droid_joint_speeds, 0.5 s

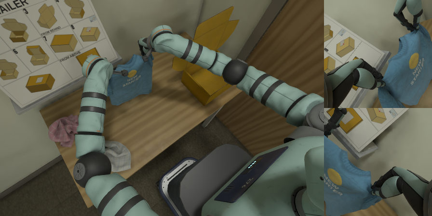R joints 67 19 -35 63 51 -89 66, 665 -84 304, 9 0 -100, 100 0 9, 0, tips 11 33 105, 18 40 105, 3 42 106. L joints 69 29 -44 64 68 -74 44, 667 101 306, 9 -2 -100, -95 30 -9, 0, tips 13 -33 105, 18 -43 106, 4 -41 105. Torso joints 356. Base. Camera 196 194 897, 32 -28 -91, -60 -80 3

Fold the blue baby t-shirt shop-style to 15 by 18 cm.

[-0.20, 0.06, -0.09, 0.26, -0.05, -0.01, 0.15, 1.00, 0.000, 0.000, 0.000, 0.000, 0.000, 0.000, 0.000, 0.000, 0.000, -0.22, 0.07, -0.03, 0.26, -0.07, 0.09, -0.03, 1.00, 0.000, 0.000, 0.000, 0.000, 0.000, 0.000, 0.000, 0.000, 0.000, -0.001, 0.000, 0.000, 0.000]
